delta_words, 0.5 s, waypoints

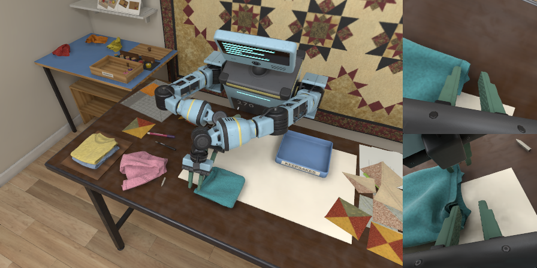R 8 861 741, -34 61 -72, -88 7 47, 28. L -36 868 637, -13 93 -35, -94 0 34, 28. Base. Camera 900, -1 68 74, 100 1 0

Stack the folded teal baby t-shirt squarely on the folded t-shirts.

R left 5 up 11 away 1 tipaway 1 ccw 1 tipleft 1 open 2 L left 5 up 11 away 1 tipaway 0 open 4 B500500500
